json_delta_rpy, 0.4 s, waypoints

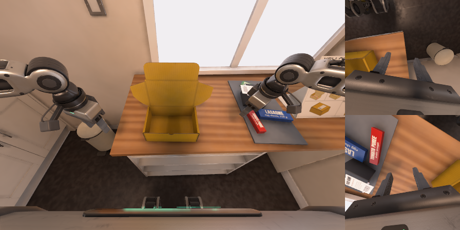R 430 -316 938, 18 0 -98, -62 78 -11, 52. L 340 269 952, 0 0 -100, 34 94 0, 60. Base. Head 0 52. Camera 115 -1 1306, 62 0 -79, 0 -100 0

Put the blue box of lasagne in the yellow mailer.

{"right": {"position": {"x": 19.9, "y": -90.0, "z": 0.0}, "rotation": {"roll": -4.0, "pitch": 6.3, "yaw": 15.5}, "grip": 0.56}, "left": {"position": {"x": 1.2, "y": 0.7, "z": 0.1}, "rotation": {"roll": 0.2, "pitch": 0.0, "yaw": 0.1}}, "head": {"pan": 0.3, "tilt": -0.2}}
